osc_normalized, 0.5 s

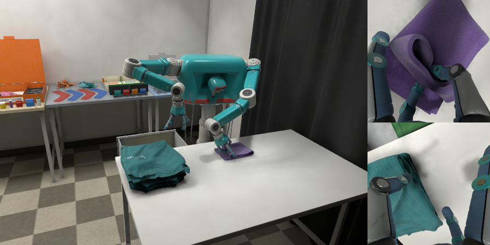R 365 -274 997, 0 1 -100, 79 61 1, 69, tips 0 -41 123, 92 0 112, 0 41 123, -97 0 108. L 377 34 834, -15 54 -83, -22 80 56, 4, tips 0 12 122, 76 0 122, 0 -6 118, -77 0 122. Base. Camera 1773 -472 1615, -91 15 -39, 15 99 3

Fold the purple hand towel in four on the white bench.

[0.000, 0.000, 0.000, 0.000, 0.000, 0.000, -0.10, 0.000, 0.000, 0.000, 0.000, 0.000, 0.000, 0.000, 0.000, 0.000, 0.000, 0.000, 0.000, 0.001, -0.009, -0.003, 0.000, 0.000, 0.000, 0.56, 0.000, 0.196, 0.096, 0.105, 0.000, -0.066, 0.000, -0.248, 0.136, -0.099, 0.000, -0.059, 0.000, 0.000, 0.000]
